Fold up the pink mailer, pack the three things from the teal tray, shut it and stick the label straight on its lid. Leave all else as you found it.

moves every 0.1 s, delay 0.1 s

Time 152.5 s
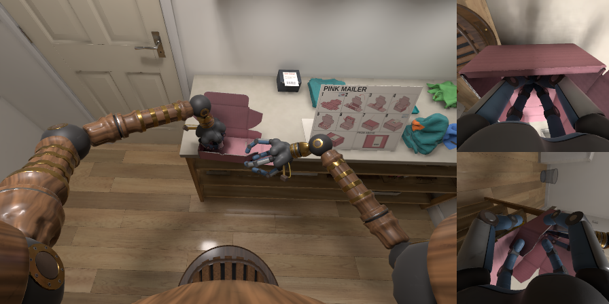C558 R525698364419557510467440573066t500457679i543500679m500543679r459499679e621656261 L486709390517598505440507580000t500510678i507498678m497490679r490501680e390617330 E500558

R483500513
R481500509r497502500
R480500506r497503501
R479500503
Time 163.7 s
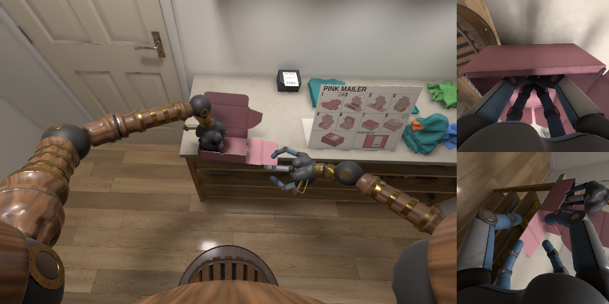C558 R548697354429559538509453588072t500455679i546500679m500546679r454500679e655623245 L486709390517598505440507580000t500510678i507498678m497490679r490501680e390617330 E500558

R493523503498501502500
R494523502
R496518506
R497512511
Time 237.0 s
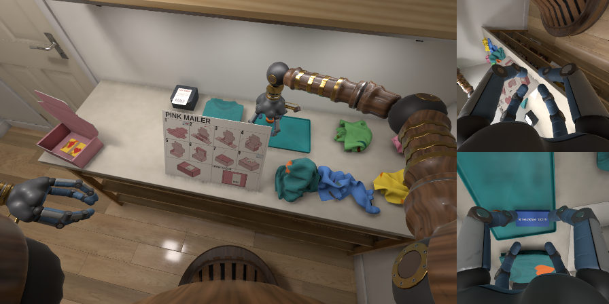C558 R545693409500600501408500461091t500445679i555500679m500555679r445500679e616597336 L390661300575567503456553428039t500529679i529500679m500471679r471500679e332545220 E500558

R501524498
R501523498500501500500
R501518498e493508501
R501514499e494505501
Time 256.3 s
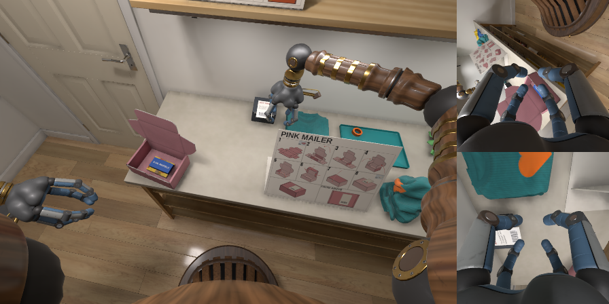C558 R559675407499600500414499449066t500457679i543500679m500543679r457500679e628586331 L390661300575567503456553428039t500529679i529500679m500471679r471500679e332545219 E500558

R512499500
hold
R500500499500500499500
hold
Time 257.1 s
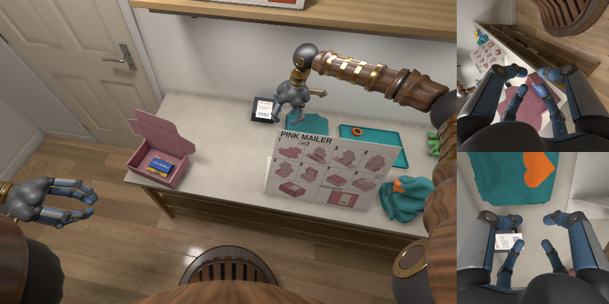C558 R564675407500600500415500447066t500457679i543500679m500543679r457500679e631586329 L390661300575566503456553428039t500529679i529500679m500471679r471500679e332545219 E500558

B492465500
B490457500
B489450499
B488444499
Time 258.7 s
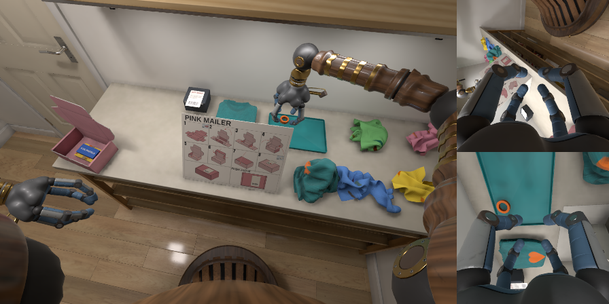C558 R563675407500600500415500447066t500457679i543500679m500543679r457500679e628586330 L389661301574567503455553428039t500529679i529500679m500471679r471500679e329545220 E500558

hold
hold
hold
hold
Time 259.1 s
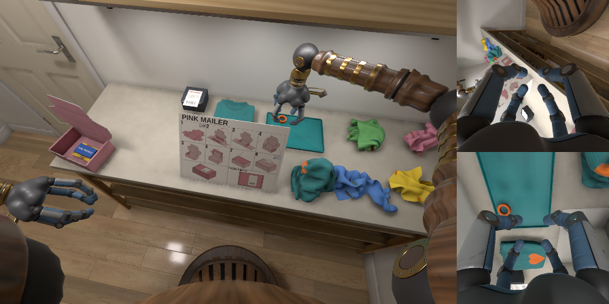C558 R563675407500600500415500447066t500457679i543500679m500543679r457500679e630586329 L390661300574567503455553428039t500529679i529500679m500471679r471500679e332545220 E500558

hold
hold
hold
hold
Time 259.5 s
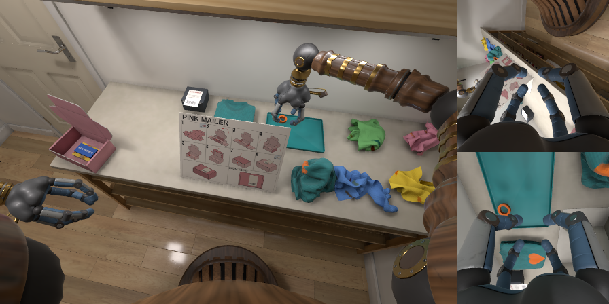C558 R563675407500600500415500447066t500457679i543500679m500543679r457500679e630586329 L390661300574567503455553428039t500529679i529500679m500471679r471500679e332545220 E500558

hold
hold
R503504506
R506510515
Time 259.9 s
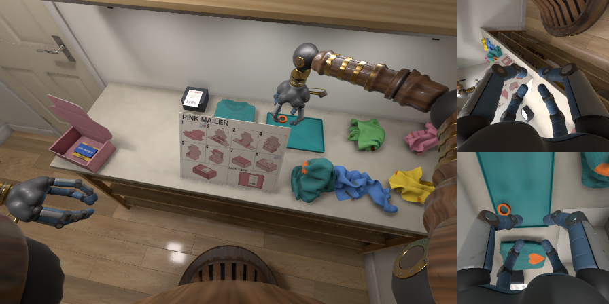C558 R563675408500600500415500447066t500457679i543500679m500543679r457500679e630586329 L390661300575567503456553428039t500529679i529500679m500471679r471500679e332545220 E500558

R508516522
R509518526
R509519528
R509519528e476507514
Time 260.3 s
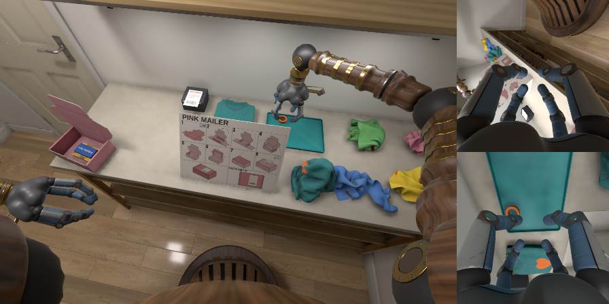C558 R566682418500600499415499447066t500457679i543500679m500543679r457500679e624590332 L390661300574567503455553428039t500529679i529500679m500471679r471500679e332545219 E500558

R509518527
R508516525
R506513519
R505509513
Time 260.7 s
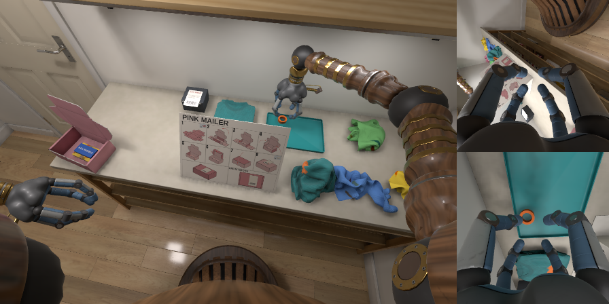C558 R570691430500600499415499447066t500457679i543500679m500543679r457500679e614593338 L390661300574567503455553428039t500529679i529500679m500471679r471500679e332545219 E500558

R503504506
R502500501
hold
hold
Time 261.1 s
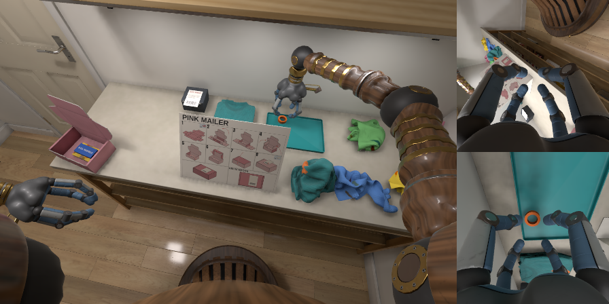C558 R571693432500600500415500447066t500457679i543500679m500543679r457500679e610595339 L390661300574567503455553428039t500529679i529500679m500471679r471500679e332545219 E500558

R500510496
R499520493
R499524491
R500522493e495509499
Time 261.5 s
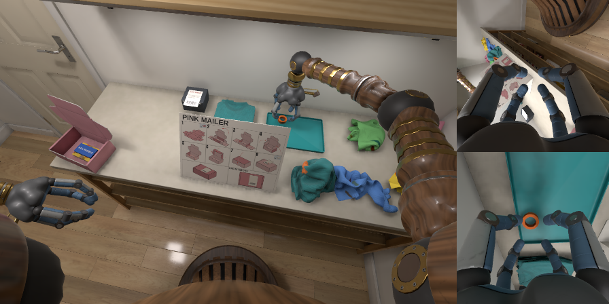C558 R570698431500600500415500447066t500457679i543500679m500543679r457500679e610597339 L390661300575567503456553428039t500529679i529500679m500471679r471500679e332545219 E500558

R501519495
R501514498
R501512499
R500511499
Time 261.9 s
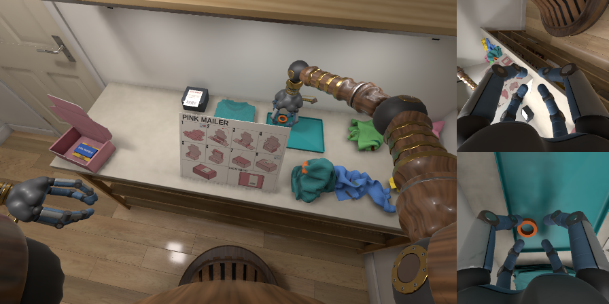C558 R570706429500600500415500447066t500457679i543500679m500543679r457500679e608601338 L390661300574567503455553428039t500529679i529500679m500471679r471500679e332545219 E500558

hold
R501502499
hold
R501499498
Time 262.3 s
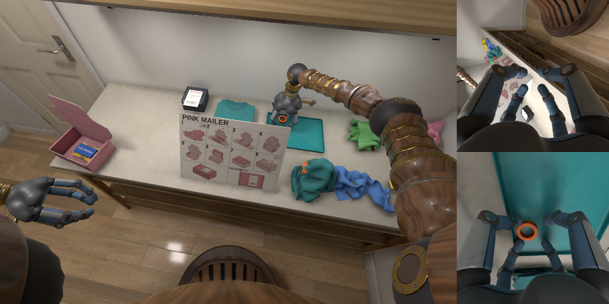C558 R570709430500600500415500447066t500457679i543500679m500543679r457500679e607603338 L390661300574567503456553428039t500529679i529500679m500471679r471500679e332545219 E500558

hold
Rt500503500i498500500m500498500r502500500
Rt500505500i496500500m500496500r504500500
Rt500505500i496500500m500495500r504500500
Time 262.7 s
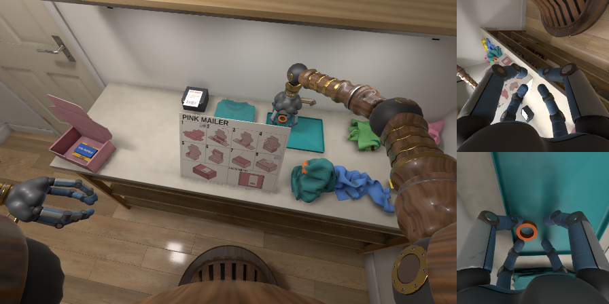C558 R570709429500600500415500447063t500459679i542500679m500542679r458500679e607603338 L390661300575567503456553428039t500529679i529500679m500471679r471500679e332545219 E500558

Rt500505500i496500500m500495500r504500500
Rt500505500i496500500m500495500r504500500
Rt500505500i496500500m500495500r504500500
Rt500505500i495500500m500495500r504500500
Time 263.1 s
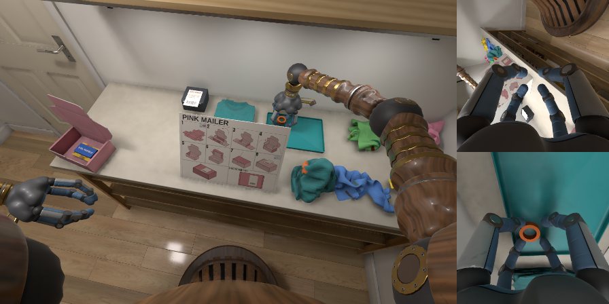C558 R570709429500600500415500447051t500466679i537500679m500536679r463500679e607603338 L390661300575567503456553428039t500529679i529500679m500471679r471500679e332545219 E500558

Rt500505500i495500500m500495500r505500500
Rt500505500i495500500m500495500r505500500
Rt500501500i495500500m501500500r500499500
Rt500500499i495500500
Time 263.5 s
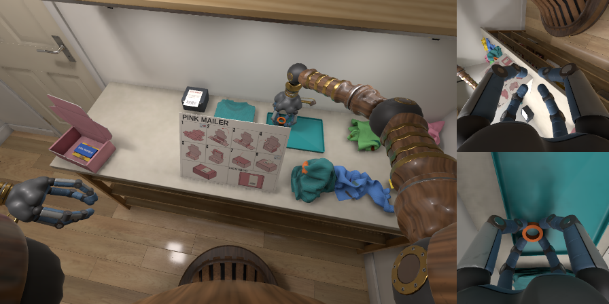C558 R570709429500600500415500447043t500470680i531500679m500532680r467500679e607603338 L390661300575567503456553428039t500529679i529500679m500471679r471500679e332545219 E500558

R501500499i495500500m500500499r499500499
Rt500505498i498500498m500495498r505501498
Rt500508497i493500496m500490496r510500496
Rt500510496i488500494m500485494r515500494
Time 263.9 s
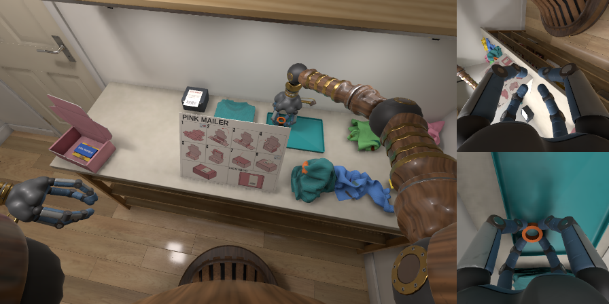C558 R570709429500600500415500447042t500471679i528500678m500532679r466500679e607603338 L390661300575567503456553428039t500529679i529500679m500471679r471500679e332545219 E500558

Rt500509496m499485494r515500494
Rt500509496
hold
Ri489501495
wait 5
R501490499
R501480499
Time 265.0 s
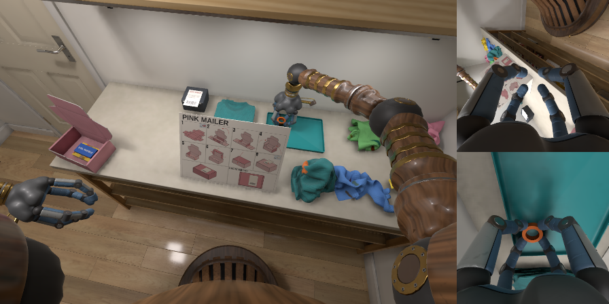C558 R570709429500600500415500447040t500472678i527500678m501531679r467500678e607603338 L390661300575567503456553428039t500529679i529500679m500471679r471500679e332545219 E500558

R500474497
R498472494e511485499
R495469487e516483497
R490468479e519486493
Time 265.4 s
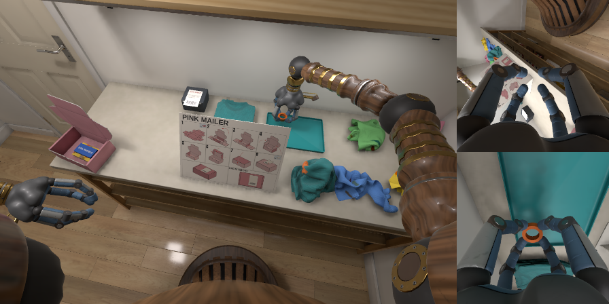C558 R569699428500600500415500447040t500472678i527500678m501531679r467500678e612598337 L390661300575567503456553428039t500529679i529500679m500471679r471500679e332545219 E500558

R487468473e520486491
R486468472e517486493
R487470473e515487493
R488473476e511487496
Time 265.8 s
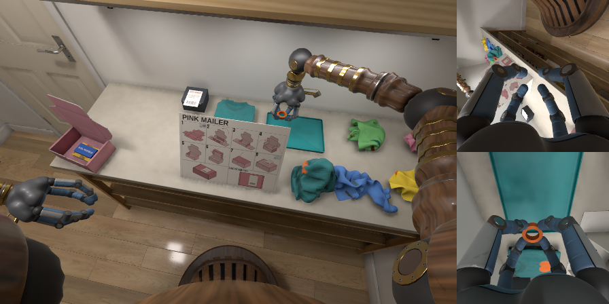C558 R564685418501600501415501447040t500472678i527500678m501531679r467500678e622591334 L390661300575567503456553428039t500529679i529500679m500471679r471500679e332545219 E500558

R491479481i490501496
R494486487
R498493493
hold
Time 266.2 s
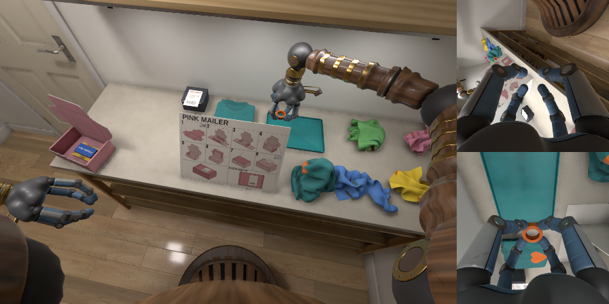C558 R559675410500600501415501447040t500472678i527500678m501531679r467500678e627586332 L390661300575567503456553428039t500529679i529500679m500471679r471500679e332545220 E500558

hold
hold
hold
B501504500
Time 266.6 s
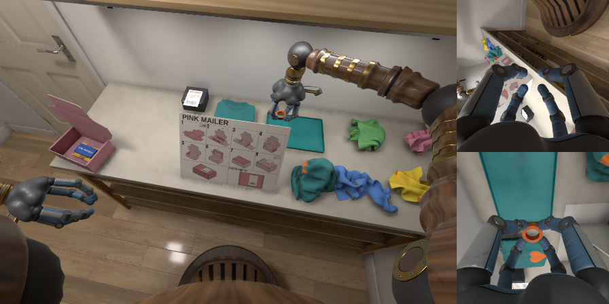C558 R559675410500600500415500447040t500472678i527500678m501531679r467500678e627586332 L390661300575567503455553428039t500529679i529500679m500471679r471500679e332545219 E500558

B503512500
B504521500
B506528500
B508536500
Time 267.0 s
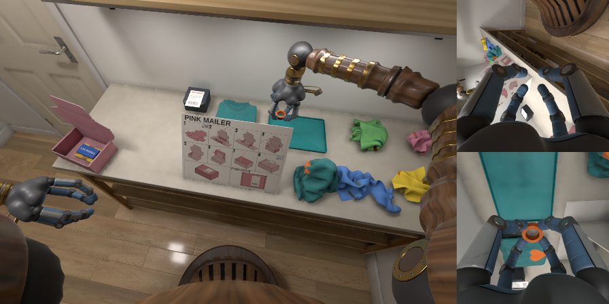C558 R558675410500600500415500447040t500472678i527500678m501531679r467500678e625586332 L389660300574567503455553428039t500529679i529500679m500471679r471500679e330545220 E500558

B510542500
B510548500
B511552500
B512556500
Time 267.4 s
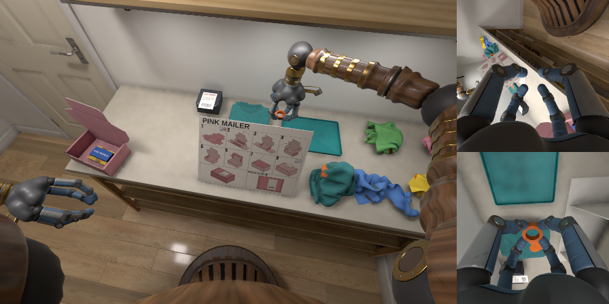C558 R559675410500600500415500447040t500472678i527500678m501531679r467500678e626586332 L390661300574567503455553428039t500529679i529500679m500471679r471500679e331545220 E500558

Ri490502496m498485494 B513558501
B513560501
B513560500
B513558500
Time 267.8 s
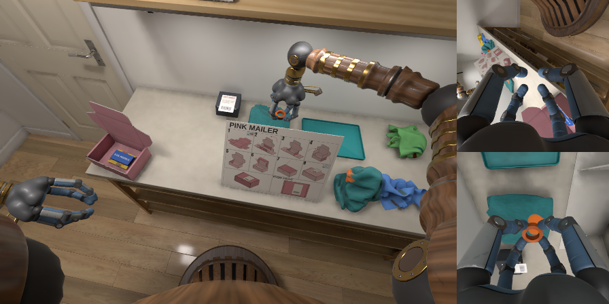C558 R559675410500600500415500447040t500472678i527500678m501531679r467500678e627586332 L390661300574567503455553428039t500529679i529500679m500471679r471500679e332545220 E500558

B513556500
B512553500
B510548500
B509542501
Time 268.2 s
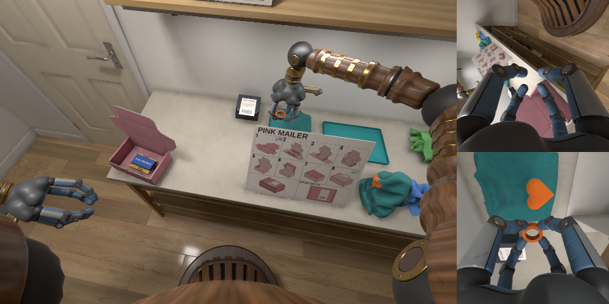C558 R560675410500600500415500447040t500472678i527500678m501531679r467500678e627586331 L390661300575567503456553428039t500529679i529500679m500471679r471500679e332545219 E500558

B508536500
B507529500
B505522500
B503514500
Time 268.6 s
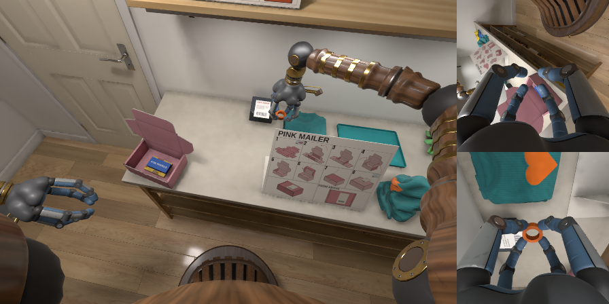C558 R560675409500600500415500447040t500472678i527500678m501531679r467500678e628586331 L391661300575567503456553428039t500529679i529500679m500471679r471500679e333545219 E500558

hold
hold
hold
hold
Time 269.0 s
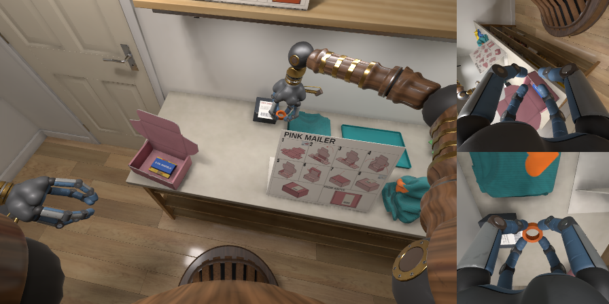C558 R560675409500600500415500447040t500472678i527500678m501531679r467500678e628586331 L391661300575567503456553428039t500529679i529500679m500471679r471500679e333545219 E500558

hold
hold
hold
hold
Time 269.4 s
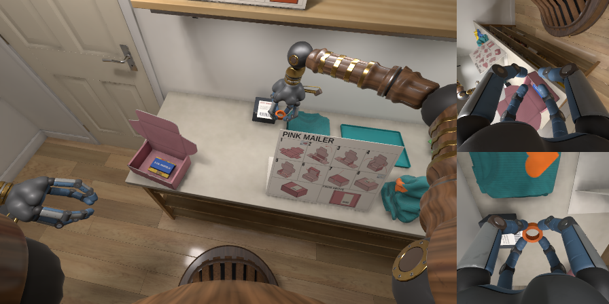C558 R559675410500600500415500447040t500472678i527500678m501531679r467500678e627586332 L390661300575567503456553428039t500529679i529500679m500471679r471500679e332545219 E500558

hold
R490499497500503500500t501509496i491501496m499484493
R475500495500505500500
R461500492500508500500
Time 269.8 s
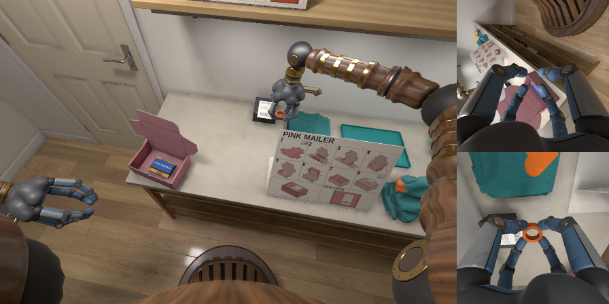C558 R557675409500600500414500449040t500472678i527500678m501531679r467500678e626587332 L390661300574567503455553428039t500529679i529500679m500471679r471500679e331545220 E500558

R452499491500510500500e474504516
R446500489500512500500e469504518
R445500487500513500500e468505517
R448501478500516500500e472507513
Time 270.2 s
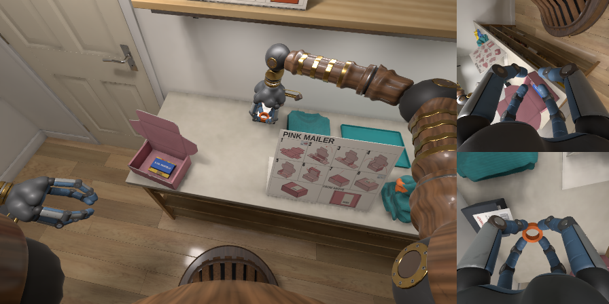C558 R537675406500600500408500462040t500472678i527500678m501531679r467500678e616589339 L390661300575567503456553428039t500529679i529500679m500471679r471500679e332545219 E500558

R454501468500519500500e479509508
R466501457501521501500e491513501
R478501448500524501500e501515495
R485502443500525501500e506518491
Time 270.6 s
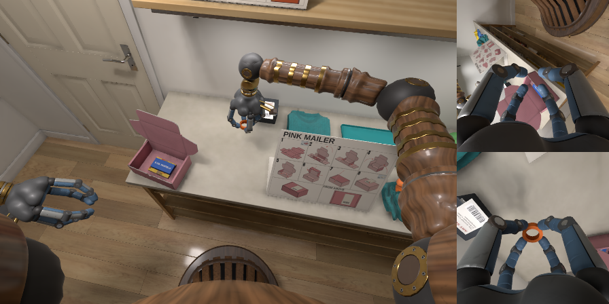C558 R517676393501600500401501489040t500472678i527500678m501531679r467500678e608592342 L390661300575567503455553428039t500529679i529500679m500471679r471500679e332545219 E500558

R488503442500524501500e504519491
R489503442499524500500e503520491
R487503443499525500500e497521493
R479503446499524500500e489523496
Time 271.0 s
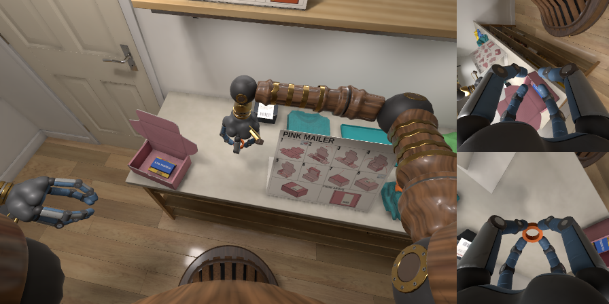C558 R510677368500600501404500527040t500472678i527500678m501531679r467500678e610600338 L390661300574567503456553428039t500529679i529500679m500471679r471500679e332545220 E500558

R471503450499523500500e478525500
R463503456499521500500e467524504
R458503461499519500500e458523506
R455503463499518500500e454523506
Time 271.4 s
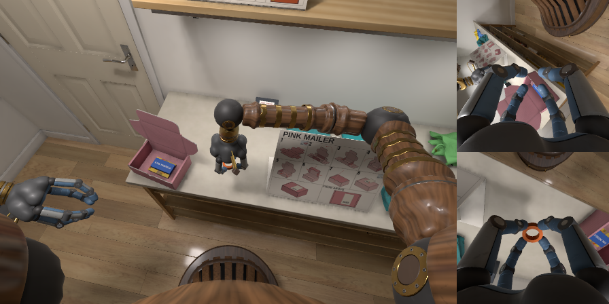C558 R498679346500600501419500558040t500472678i527500678m501531679r467500678e602611337 L390661301574567503455553428039t500529679i529500679m500471679r471500679e332545220 E500558

R454503465499518501500e451521504
R452503474500518501500
R451503485500516501500
R452504501500512500500
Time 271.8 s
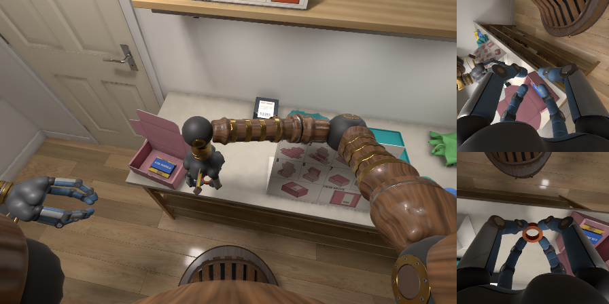C558 R477680332500600500438500579040t500472678i527500678m501531679r467500678e581620339 L390661301574567503455553428039t500529679i529500679m500471679r471500679e332545220 E500558

R454503516500508501500e454496506
R457502524501506501500e459491507
R458502527501506501500e459491505
R458502527501505501500t501509496m498484492r514501494e459490503
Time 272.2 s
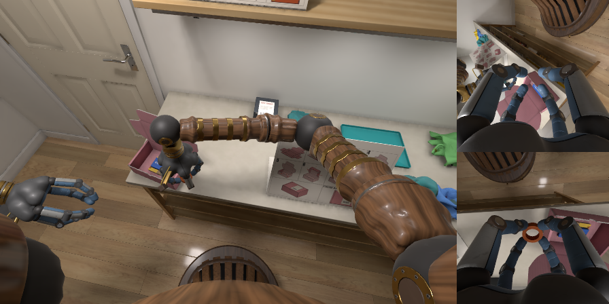C558 R456682337501600499450501587040t500472678i527500678m501531679r467500678e560620341 L391661301574567503455553428039t500529679i529500679m500471679r471500679e333545220 E500558

R458502527501505502500e459489501
R461501525501505502500e461488500
R464501523501505502500t501509496
R472501519501504501500t501509496
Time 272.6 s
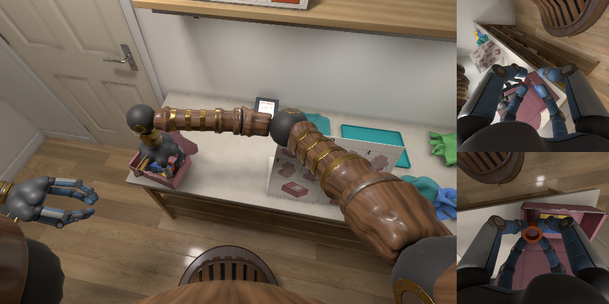C558 R438683348501600499458502591039t500472678i527500678m501531678r467500678e542615342 L391661300574567503455553428039t500529679i529500679m500471679r471500679e333545220 E500558

R482500514502502501500t501509496
R492498508t501509496
R499498503t501509496
Rt501509496i491501496
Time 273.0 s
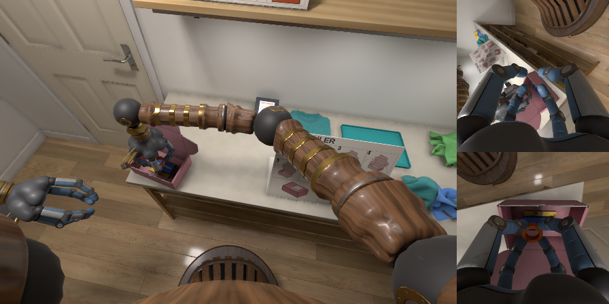C558 R429684354501600499462501592039t500472678i527500678m501531678r467500678e532613341 L391661300575567503455553428039t500529679i529500679m500471679r471500679e333545220 E500558

Rt501509496
R501501500t501509496
R499508505t501509496
R497515510t501509496
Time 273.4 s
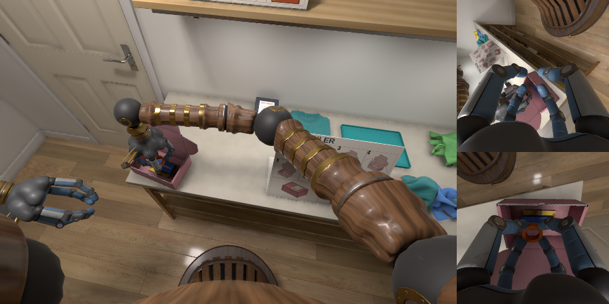C558 R428684355500600500462500592039t500472678i527500678m501531678r467500678e532613341 L391661300574567503455553428039t500529679i529500679m500471679r471500679e333545220 E500558

R497519512t501509496
R498519511t501509496
R499518507t501509496e492501497
R501516503t501509496
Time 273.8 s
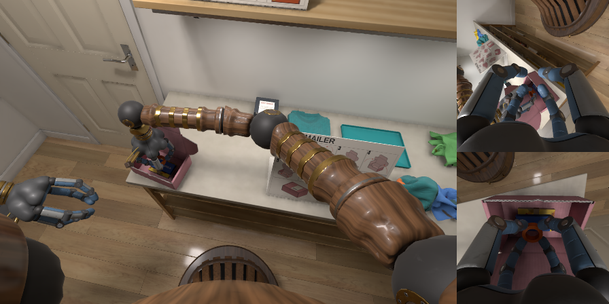C558 R427692360500600500462500592039t500472678i527500678m501531678r467500678e529615339 L391661300575567503456553428039t500529679i529500679m500471679r471500679e333545220 E500558

R502512501t501509496
R502510499500501501500t501509496
R501509499t501509496
R501508499t501509496
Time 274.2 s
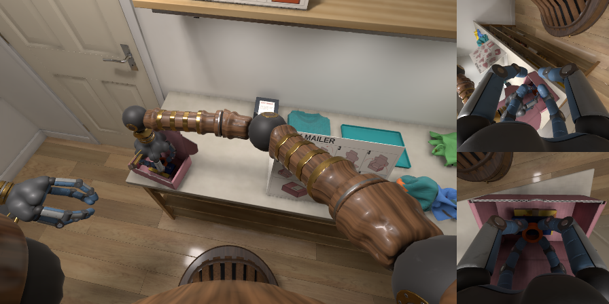C558 R427699361500600500462500593039t500472678i527500678m501531678r467500678e529616338 L391661300574567503455553428039t500529679i529500679m500471679r471500679e333545220 E500558

R501504499t501509496
Rt501509496
Rt501509496
Rt501509496
Rt501507497i493501497m499488495r510501496
Rt500502499i498500499m500496498r504500499
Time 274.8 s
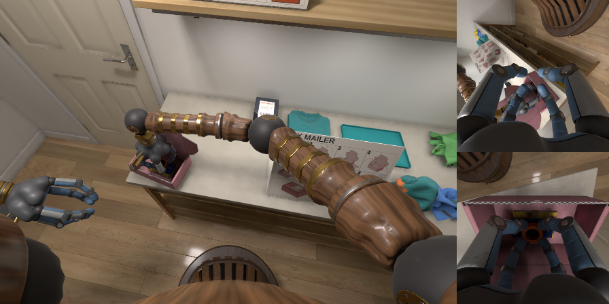C558 R427701361500600500462500593040t500472679i528500679m501532679r467500679e528617337 L391661300575567503456553428039t500529679i529500679m500471679r471500679e333545220 E500558

Rt500499500i501500500m500501500r499500500
Rt500499500i501500500m500501500r499500500
Rt500498500i502500500m500501500r498500500
Rt500498500i502500500m500502500r498500500
Rt500494500i506500500m500504500r496500500
Ri506500500m499504500
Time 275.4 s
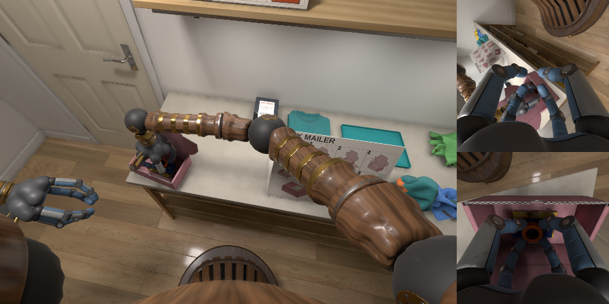C558 R427701361500600500462500593046t500469679i530500679m501534679r464500679e528617337 L391661300575567503456553428039t500529679i529500679m500471679r471500679e333545220 E500558

Rm499501500r499500500
Rr502500500
hold
Ri501500500
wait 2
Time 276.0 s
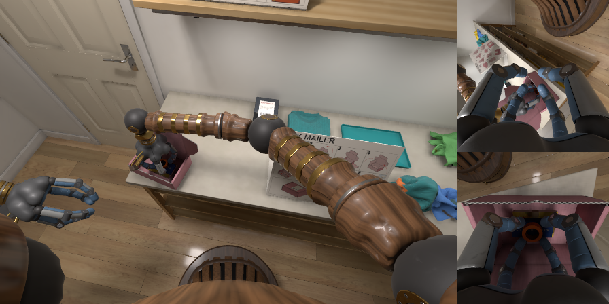C558 R427701361500600500462500593052t500464679i536500679m500536679r464500679e528617337 L391661300575567503456553428039t500529679i529500679m500471679r471500679e333545220 E500558

R501490498t500497500i503500500m500503500r498500500
R501480497
R503474495i502500500r498500500
R506474491e504492506
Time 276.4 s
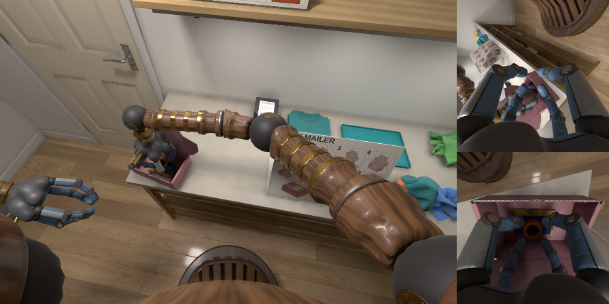C558 R427695360499600500462500593057t500462679i538500679m500538679r462500679e529616338 L391661300575567503456553428039t500529679i529500679m500471679r471500679e333545220 E500558

R512476484e510494507
R518477478
R522478475500500500500
R525479475501500502500
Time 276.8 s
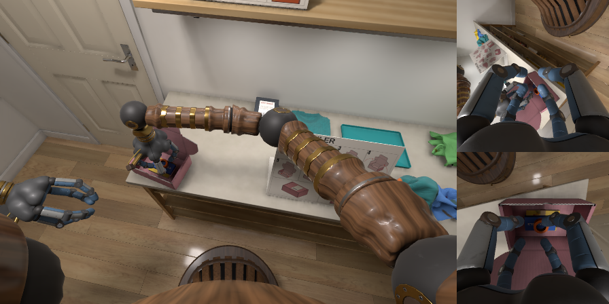C558 R433685353499600501462499593058t500461679i539500679m500539679r461500679e536615341 L391661300575567503456553428039t500529679i529500679m500471679r471500679e333545220 E500558

R533480476502501506500e541510502
R540482477504502509500e554514498
R544483478505502511500e561518492
R545484478505502512500e562519487
